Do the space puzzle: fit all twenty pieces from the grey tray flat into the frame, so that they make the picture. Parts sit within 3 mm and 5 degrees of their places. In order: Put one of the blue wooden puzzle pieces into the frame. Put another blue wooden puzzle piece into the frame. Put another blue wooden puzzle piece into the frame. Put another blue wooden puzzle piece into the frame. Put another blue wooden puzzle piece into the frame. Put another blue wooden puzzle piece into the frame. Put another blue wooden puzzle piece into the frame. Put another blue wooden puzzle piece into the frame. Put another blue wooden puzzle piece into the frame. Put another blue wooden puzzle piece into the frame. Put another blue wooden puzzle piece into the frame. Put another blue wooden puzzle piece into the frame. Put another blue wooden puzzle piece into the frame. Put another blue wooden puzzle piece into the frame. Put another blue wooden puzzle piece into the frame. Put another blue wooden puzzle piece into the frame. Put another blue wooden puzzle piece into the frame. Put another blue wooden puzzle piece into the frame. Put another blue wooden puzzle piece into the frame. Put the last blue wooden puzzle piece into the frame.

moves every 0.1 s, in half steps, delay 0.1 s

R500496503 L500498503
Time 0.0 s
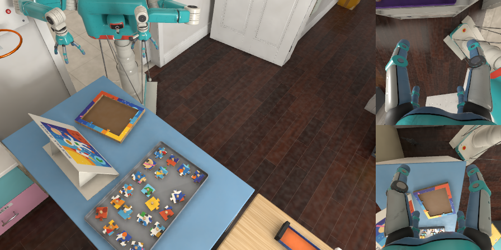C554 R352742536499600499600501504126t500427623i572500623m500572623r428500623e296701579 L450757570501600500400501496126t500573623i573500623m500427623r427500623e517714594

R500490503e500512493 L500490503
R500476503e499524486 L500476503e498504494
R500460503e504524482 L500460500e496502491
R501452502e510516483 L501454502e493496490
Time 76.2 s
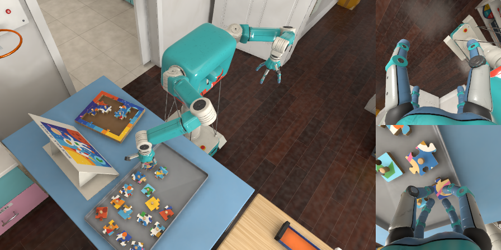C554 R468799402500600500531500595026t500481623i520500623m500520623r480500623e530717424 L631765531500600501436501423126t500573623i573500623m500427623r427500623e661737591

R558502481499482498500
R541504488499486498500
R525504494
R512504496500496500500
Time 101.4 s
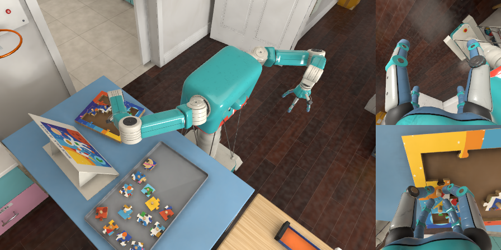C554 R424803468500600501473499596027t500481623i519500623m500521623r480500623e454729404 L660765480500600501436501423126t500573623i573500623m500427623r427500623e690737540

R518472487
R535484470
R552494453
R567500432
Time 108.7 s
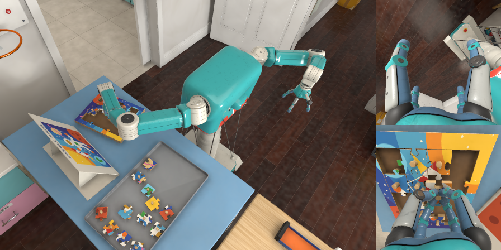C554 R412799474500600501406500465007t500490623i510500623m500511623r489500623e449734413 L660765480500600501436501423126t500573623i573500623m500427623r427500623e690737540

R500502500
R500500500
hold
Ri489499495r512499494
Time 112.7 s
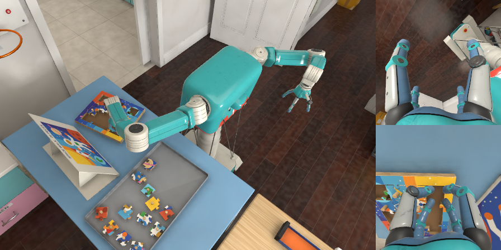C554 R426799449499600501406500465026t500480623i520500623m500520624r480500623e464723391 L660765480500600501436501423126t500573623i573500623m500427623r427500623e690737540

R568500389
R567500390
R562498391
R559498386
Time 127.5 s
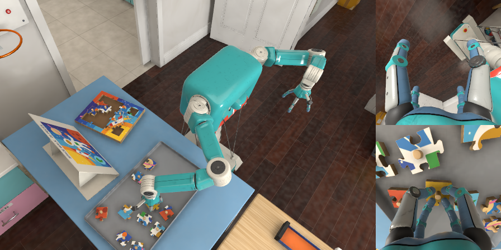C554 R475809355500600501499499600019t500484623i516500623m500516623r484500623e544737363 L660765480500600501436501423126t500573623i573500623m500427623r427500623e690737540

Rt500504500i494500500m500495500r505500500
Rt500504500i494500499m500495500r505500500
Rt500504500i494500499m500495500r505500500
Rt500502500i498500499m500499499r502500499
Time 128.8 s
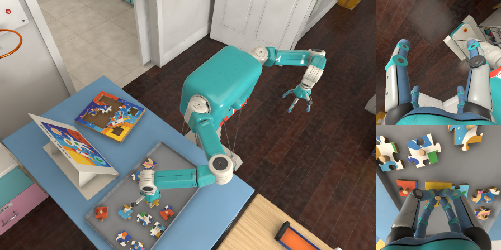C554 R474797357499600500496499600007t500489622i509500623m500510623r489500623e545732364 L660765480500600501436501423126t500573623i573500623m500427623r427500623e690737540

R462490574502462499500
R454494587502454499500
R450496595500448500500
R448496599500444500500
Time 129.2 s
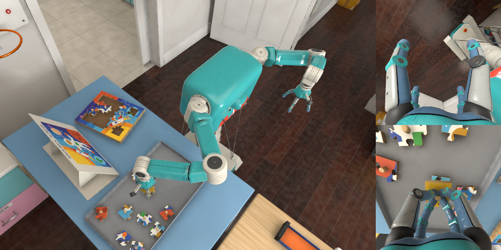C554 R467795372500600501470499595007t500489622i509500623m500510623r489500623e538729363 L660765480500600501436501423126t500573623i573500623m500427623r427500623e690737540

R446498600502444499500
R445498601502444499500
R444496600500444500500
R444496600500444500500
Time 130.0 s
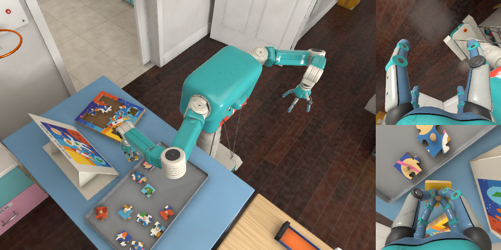C554 R445795415500600501410500543007t500489622i509500623m500510623r489500623e496724367 L660765480500600501436501423126t500573623i573500623m500427623r427500623e690737540

R441498596500444500500
R440498595503446500500
R441498589503448500500
R445498584500450500500
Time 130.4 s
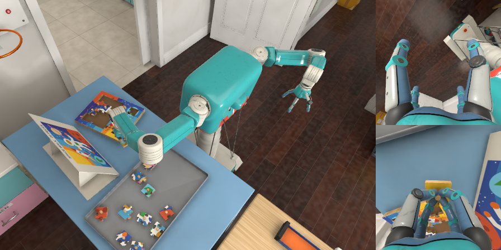C554 R432795436500600500400500504007t500489622i509500623m500510623r489500623e475721380 L660765480500600501436501423126t500573623i573500623m500427623r427500623e690737540

R452502574500456500500
R460504561501464502500
R468506545501472502500
R476508532500480500500
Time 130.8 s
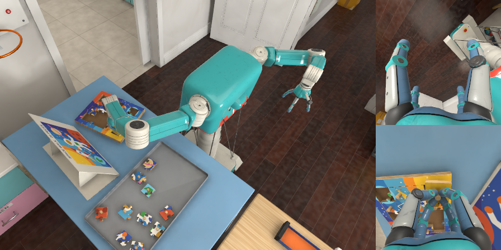C554 R422796452500600500404500471007t500489622i509500623m500510623r489500623e461719395 L660765480500600501436501423126t500573623i573500623m500427623r427500623e690737540

R487508519500488500500
R493508510
R498506504
R498506501
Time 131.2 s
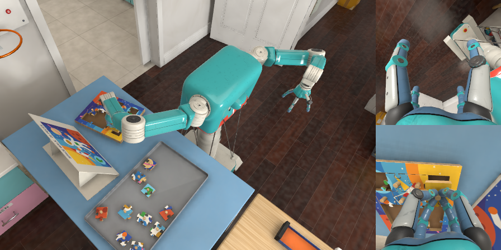C554 R419798457500600500408500462007t500489622i509500623m500510623r489500623e458720400 L660765480500600501436501423126t500573623i573500623m500427623r427500623e690737540

R500506500
R499506498500498500500
R500504500
R500502500500500500500
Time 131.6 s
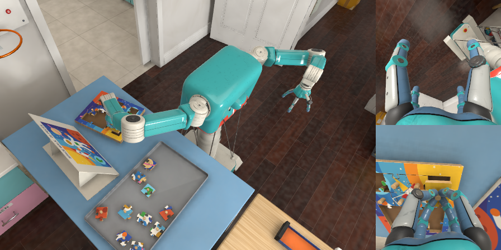C554 R419800457500600500408500461007t500489622i509500623m500510623r489500623e457720401 L660765480500600501436501423126t500573623i573500623m500427623r427500623e690737540

hold
hold
hold
R500506500500502500500
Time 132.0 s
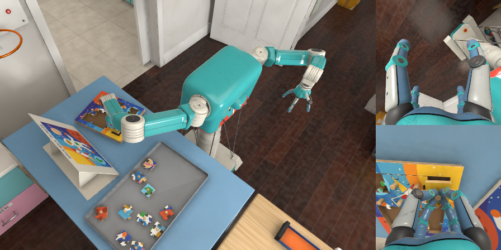C554 R419800457500600500408500461007t500489622i509500623m500510623r489500623e457720401 L660765480500600501436501423126t500573623i573500623m500427623r427500623e690737540

R499514498500504500500
R499518498
R500516500
R498512501
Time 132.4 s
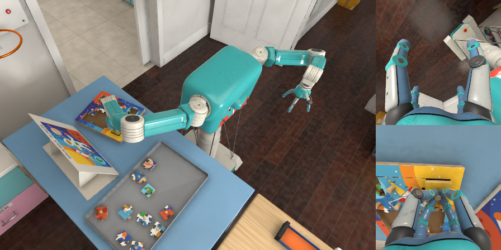C554 R419803456500600500407500463007t500489622i509500623m500510623r489500623e457721401 L660765480500600501436501423126t500573623i573500623m500427623r427500623e690737540

R498512501
R500512500
R500512500
R500512500
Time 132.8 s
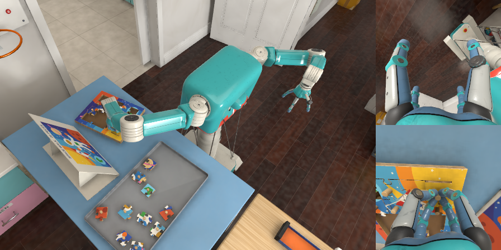C554 R419806457500600500407500463007t500489622i509500623m500510623r489500623e456721402 L660765480500600501436501423126t500573623i573500623m500427623r427500623e690737540

R500510500
R500506500
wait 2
R500502500t500503499i493500497m500495498r506500497
R500500500t500501500i499500500m500500501r501500500
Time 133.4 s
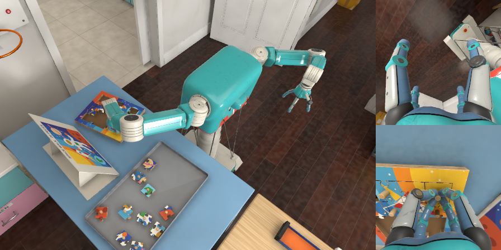C554 R419808457500600501407500463007t500489622i509500623m500510622r489500623e456722403 L660765480500600501436501423126t500573623i573500623m500427623r427500623e690737540

Rt500498500i502500500m500502500r499500500
R500500500t500497500i503500500m500503500r497500500
R500498500t500496499i504500499m500504499r496500499
R500494500t500493500i510500500m500507500r493500500
R498486501m500507500
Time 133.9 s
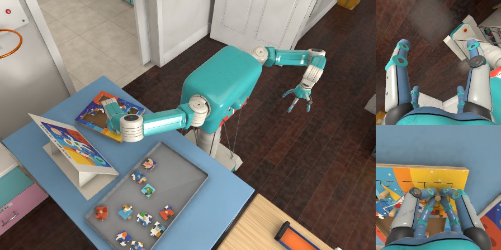C554 R419808457500600500407500463014t500486622i512500623m500513623r486500623e456722403 L660765480500600501436501423126t500573623i573500623m500427623r427500623e690737540

R498478501t500496501i507500500
R500472500i503500500
R502466499
R507466493
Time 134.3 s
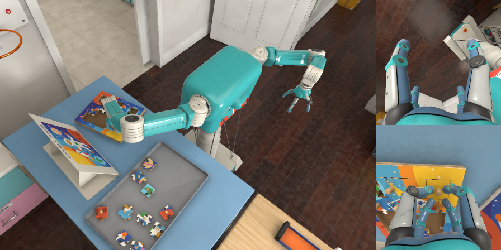C554 R419803456500600500407500463025t500481623i520500623m500519623r481500623e457721402 L660765480500600501436501423126t500573623i573500623m500427623r427500623e690737540

R516472484
R533484467
R550494449
R563498430
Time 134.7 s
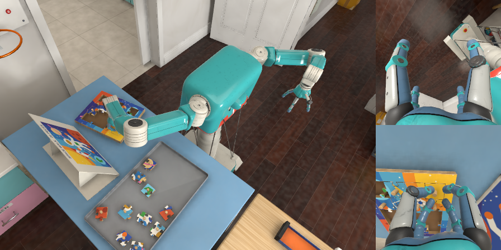C554 R424799451500600500407500463025t500481623i520500623m500520623r480500623e461720396 L660765480500600501436501423126t500573623i573500623m500427623r427500623e690737540

R571500414
R575500402e596512414
R573500396e608518417
R568500392
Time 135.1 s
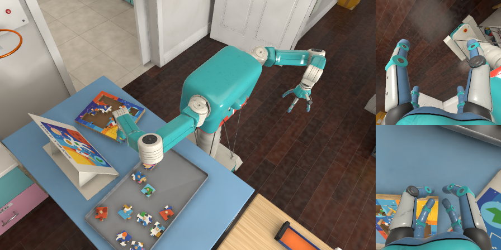C554 R439799432499600501407499463025t500481623i520500623m500520623r480500623e477721378 L660765480500600501436501423126t500573623i573500623m500427623r427500623e690737540

R563500388
R555500384
R551500382
R546500378
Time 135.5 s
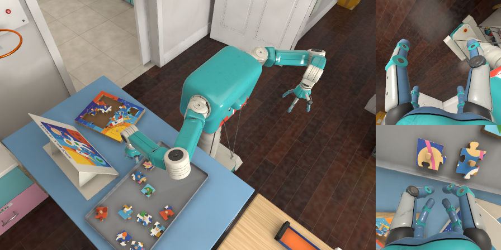C554 R451799407499600501407500463025t500481623i520500623m500520623r480500623e503724365 L660765480500600501436501423126t500573623i573500623m500427623r427500623e690737540

R540498378
R534498377
R529500373
R522500373
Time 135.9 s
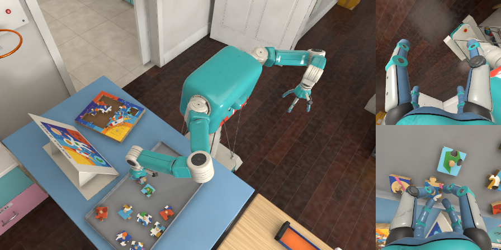C554 R459799380499600501407500463025t500481623i520500623m500520623r480500623e525724362 L660765480500600501436501423126t500573623i573500623m500427623r427500623e690737540

R519500373
R515500373
R509500373499500498500
R504500372
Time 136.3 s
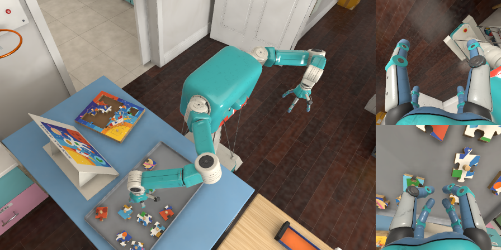C554 R463799352499600501407500463025t500481623i520500623m500520623r480500623e533727362 L660765480500600501436501423126t500573623i573500623m500427623r427500623e690737540

R499500372
R497500376
R496500385
R491500398
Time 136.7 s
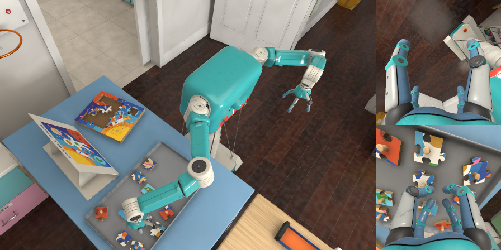C554 R463799325500600502407500463025t500481623i520500623m500520623r480500623e526733361 L660765480500600501436501423126t500573623i573500623m500427623r427500623e690737540

R491502415
R490502438
R493502456
R496502474
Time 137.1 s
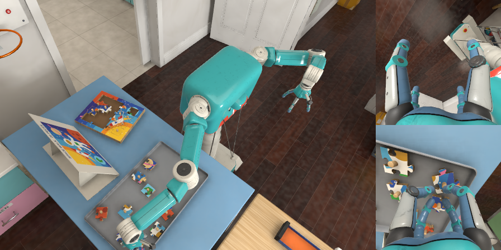C554 R461800309499600501407500463025t500481623i520500623m500520623r480500623e512740361 L660765480500600501436501423126t500573623i573500623m500427623r427500623e690737540

R497502485
hold
hold
hold
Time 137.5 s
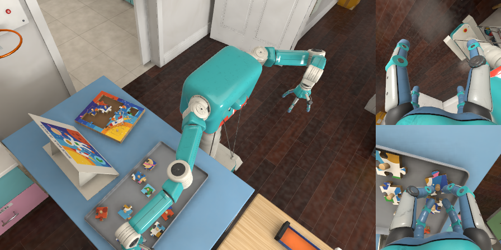C554 R460801306499600501407500463025t500481623i520500623m500520623r480500623e506742362 L660765480500600501436501423126t500573623i573500623m500427623r427500623e690737540

R500510497
R499522496e490530500
R498528497e491538501
R499528498t500504500i496500500m500497500r505500500e494532502
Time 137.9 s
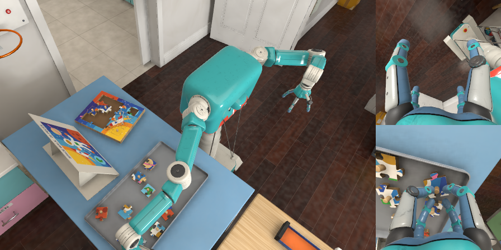C554 R460804305499600501407500463025t500481623i520500623m500520623r480500623e505745362 L660765480500600501436501423126t500573623i573500623m500427623r427500623e690737540

R498522501i495500500m500496500e497524502
R498514501t500505500m500496500r505500500e500516503
R498506501t500505500i495500500m500496500r506500500
Rt500504500i495500500m500496500r506500500
